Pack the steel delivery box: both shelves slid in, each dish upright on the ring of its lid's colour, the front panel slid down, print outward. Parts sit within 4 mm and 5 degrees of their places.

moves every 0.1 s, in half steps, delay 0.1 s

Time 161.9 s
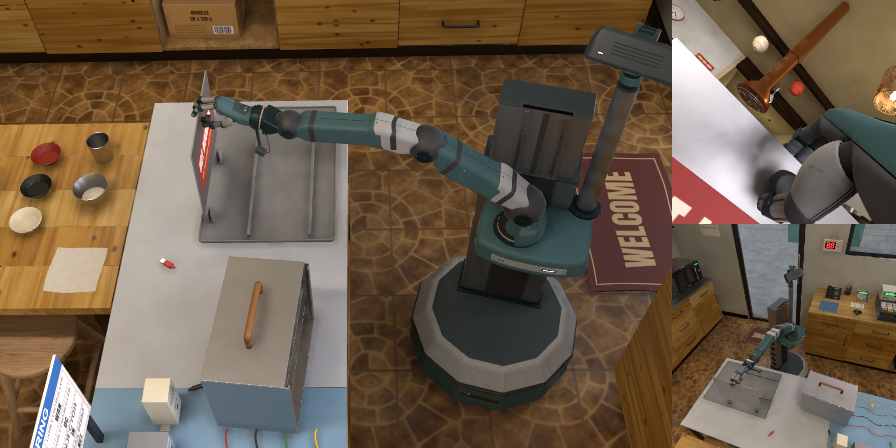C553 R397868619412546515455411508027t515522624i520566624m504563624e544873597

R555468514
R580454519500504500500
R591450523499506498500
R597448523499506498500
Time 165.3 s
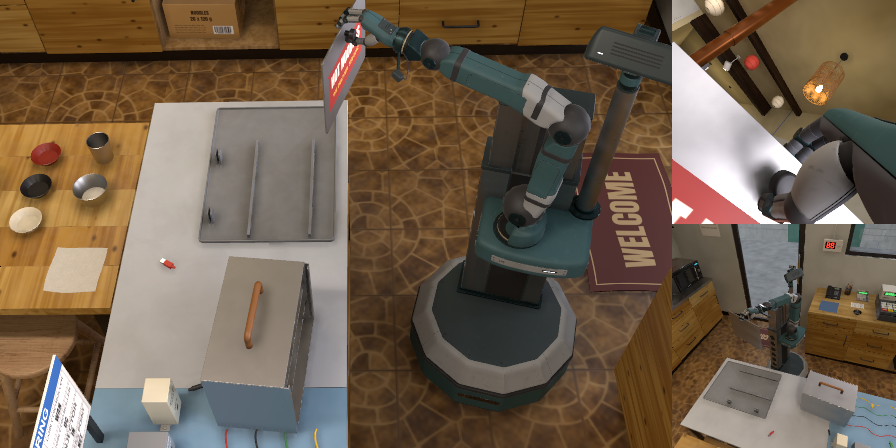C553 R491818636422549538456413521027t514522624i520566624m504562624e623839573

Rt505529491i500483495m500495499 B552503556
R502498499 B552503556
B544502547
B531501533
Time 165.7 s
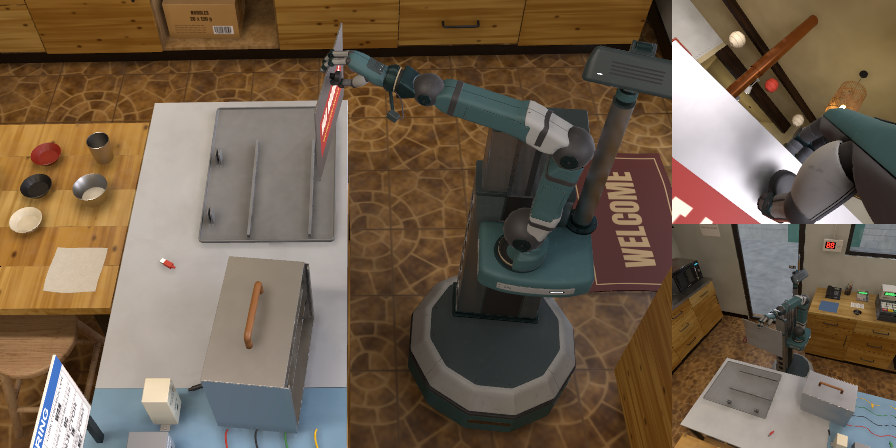C553 R482818593416549525453413514026t515522624i521566624m504562625e623839553

B515500515
R501498506 B507500503
B510500499
B520500500
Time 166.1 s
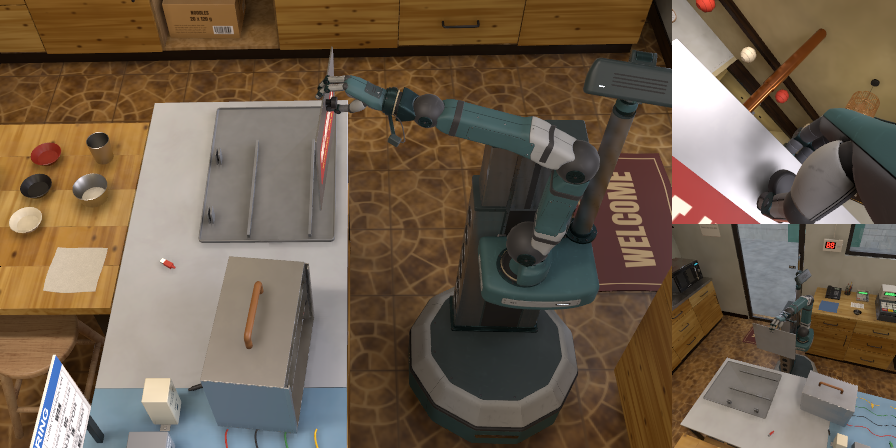C553 R481818582415549522453413512026t515522623i521566624m504562625e623839548

B530500500
B538500500
B545500500
B552500500
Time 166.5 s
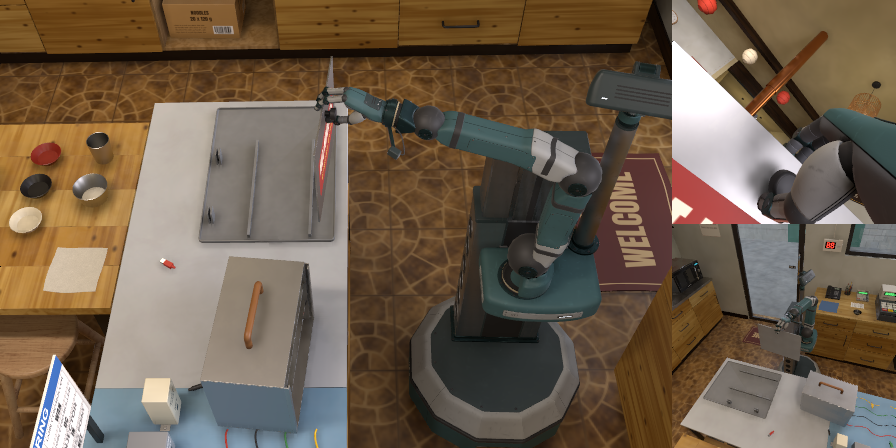C553 R481818568415549522453413512026t515522623i521566624m504562625e622839533

B558500500
B563500500
B566500500
B569500500
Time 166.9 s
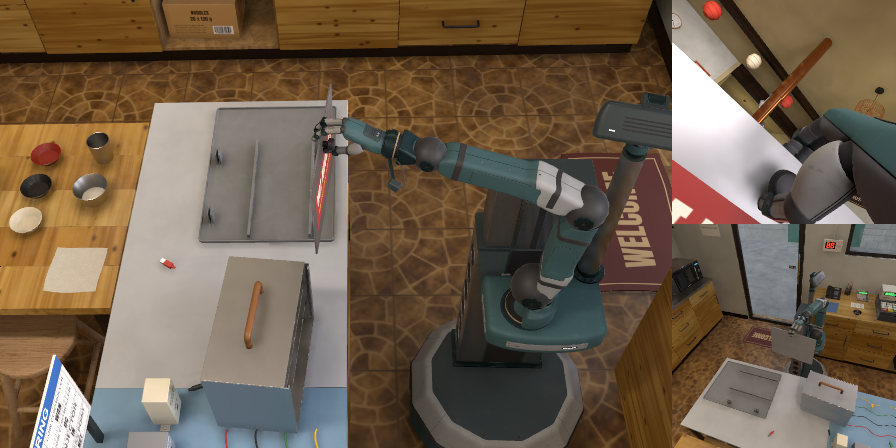C553 R480818542415549522453413512026t515522623i521566624m504562625e621839506

B571500500
B571500500
R503498501 B570500500
B567500500
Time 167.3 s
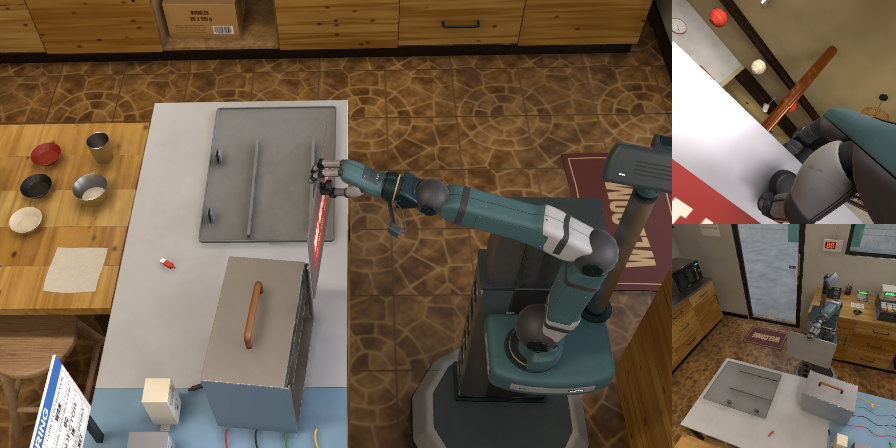C553 R478818512415549522453413512026t515522623i521566624m504562625e620839476

B564500500
B560500500
B554500500
R501498502 B548500500
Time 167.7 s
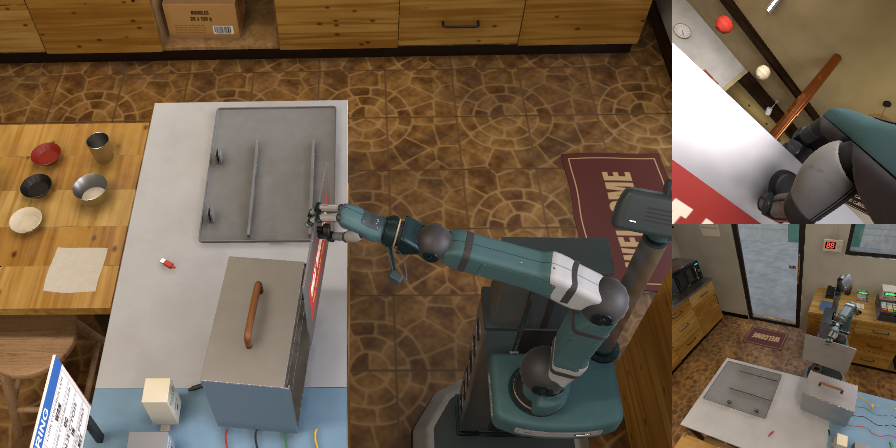C553 R478818485415549522453413512026t515522623i521566624m504562625e619839450

B540500500
B532500500
B524500500
B515500500
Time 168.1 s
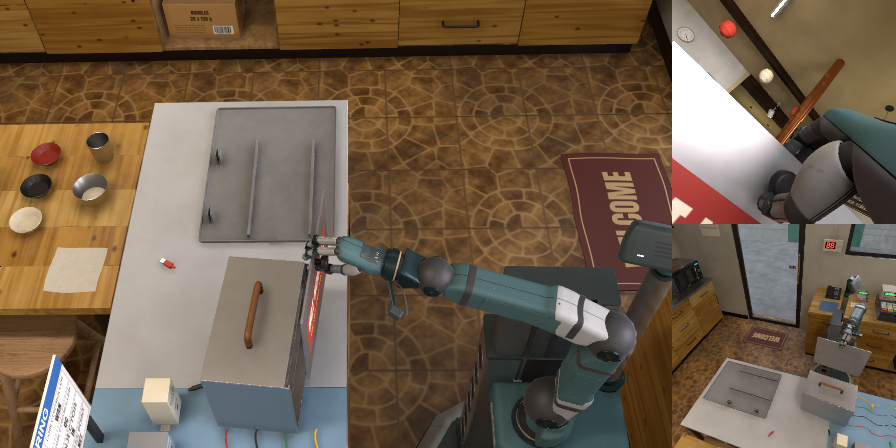C553 R477818468415549522453413512026t515522623i521566624m504562625e619839435

B506500500
hold
hold
hold
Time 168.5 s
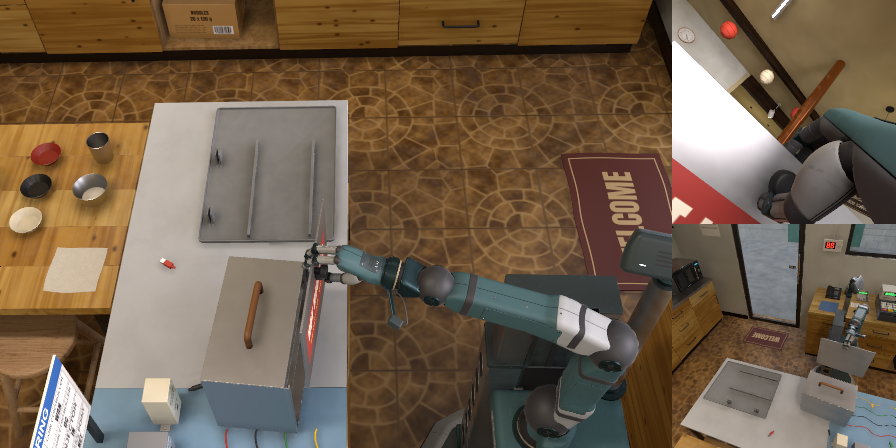C553 R477818466415549522453413512026t515523623i521566624m504562625e619839434

R483516510502502499500
R467534524
R459540526502504499500
R468532522
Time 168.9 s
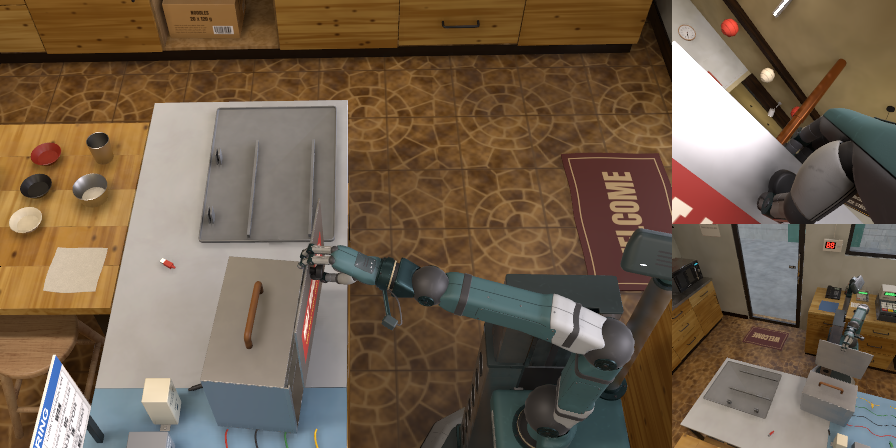C553 R472823469416549523452413512026t515523623i521566624m504562625e614839435

R484518512500502500500
hold
hold
R503496501
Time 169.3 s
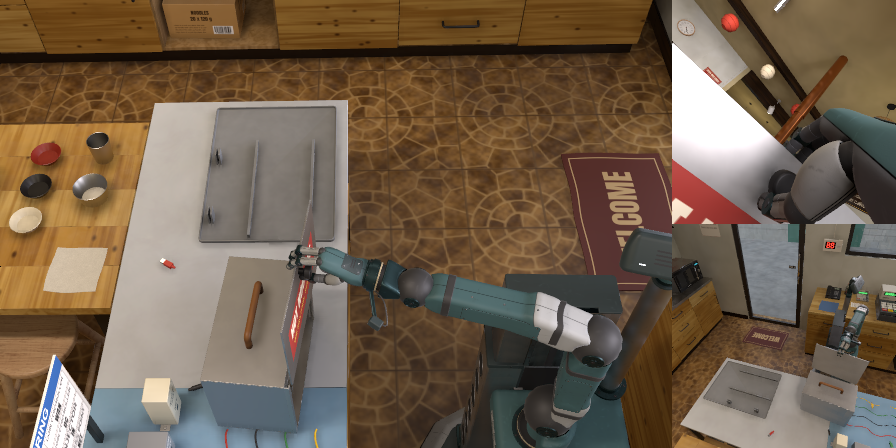C553 R469827471416549524453413512026t515523623i521566624m504562625e611838435

R498498501
R492498502
R485496501
R483498501
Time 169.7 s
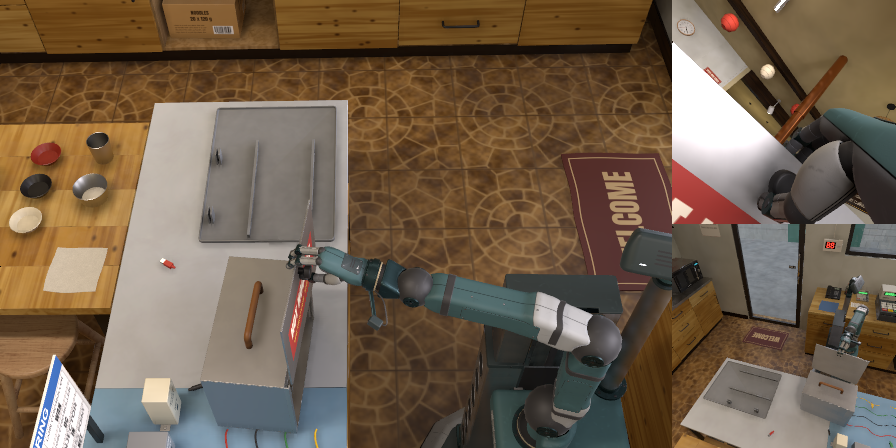C553 R467826472416549524453413512026t515523623i521566624m504562625e610838436

R485498501
R487496500
R488498499500500500500
R493498499
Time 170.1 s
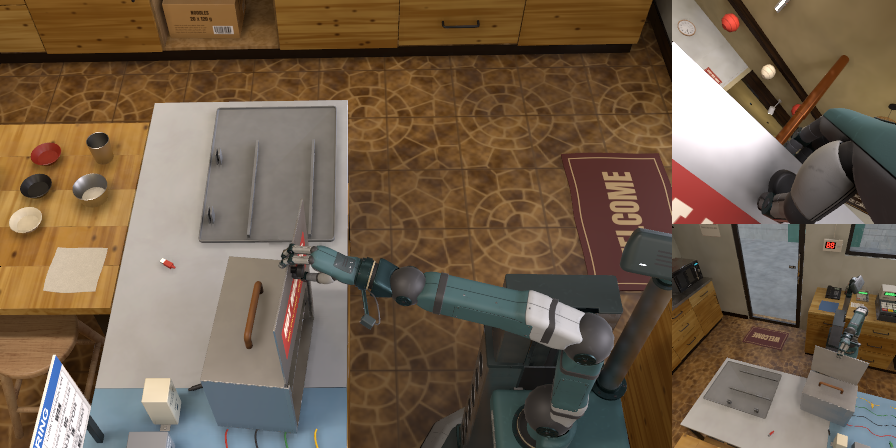C553 R464826472416549524452413512026t515523623i521566624m504562625e607838437

R500498500501500502500
hold
R501498502
R500498500
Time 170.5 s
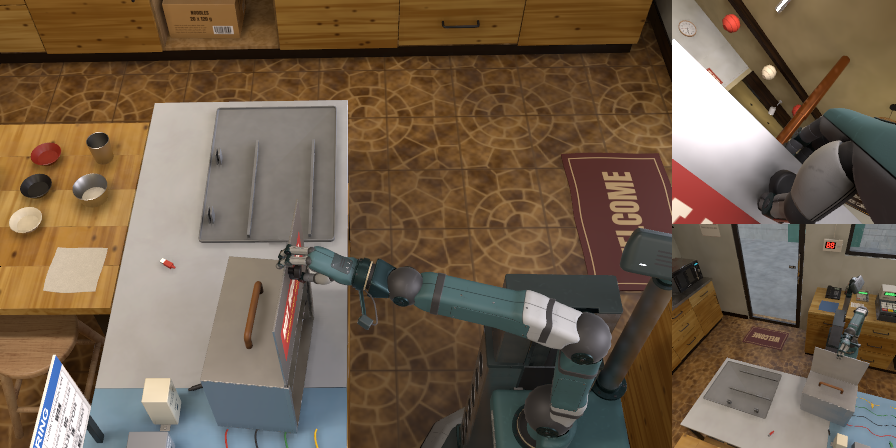C553 R463827472416549524452413512027t515522623i521566624m504562625e606838437

R501500497
R501502493501500502500
R503502492499498503500
R502506495
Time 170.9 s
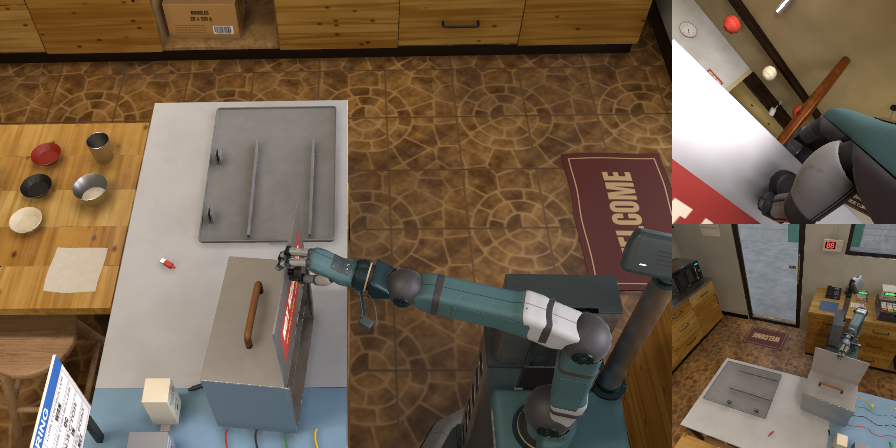C553 R463827470416549523453413511027t515522623i521566624m504562625e607838437

R502510499
R502512504
R504514509496502502500
R506516513
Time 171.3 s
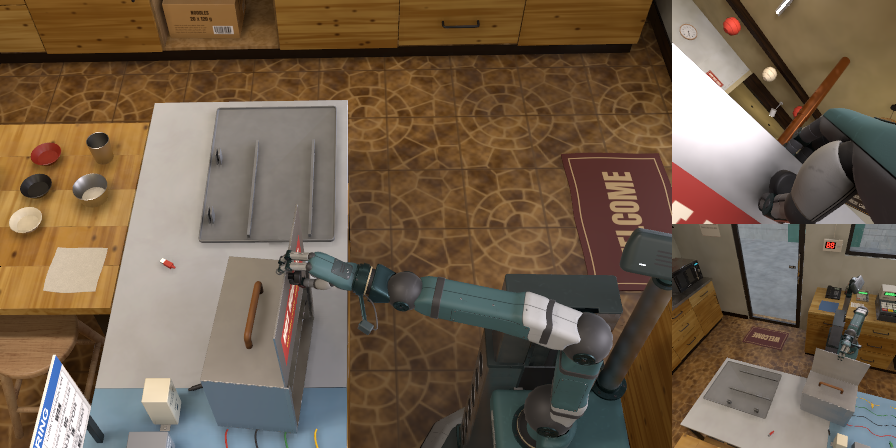C553 R463830470415548523453412512026t514523623i521566624m504563625e607838437

R503510512498502501500
hold
hold
hold
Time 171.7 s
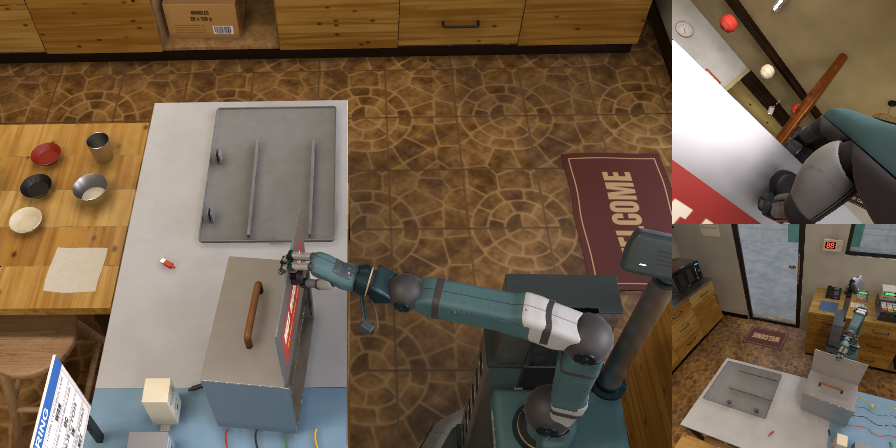C553 R464832472416548523453413513027t515523623i521566624m504563625e607838437

hold
hold
hold
R504498503
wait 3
R502528504
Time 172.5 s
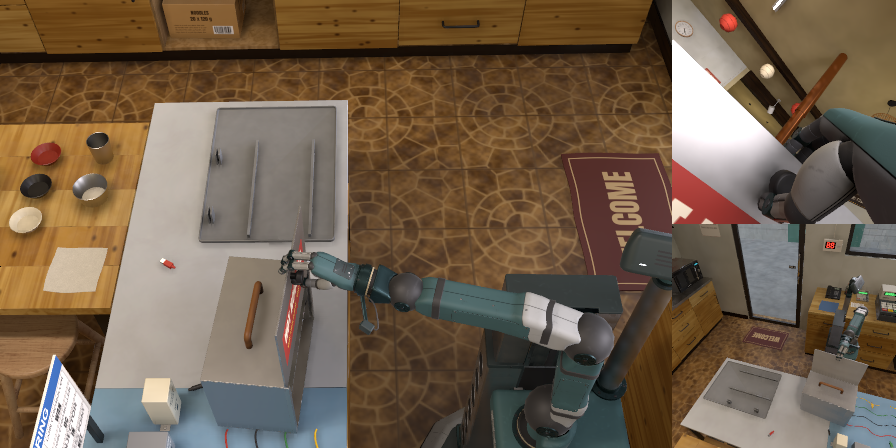C553 R464832472416548523453413513026t515523623i521566624m504562625e608838436

R502562504500502500500
R500588504
R502600504
R502606504
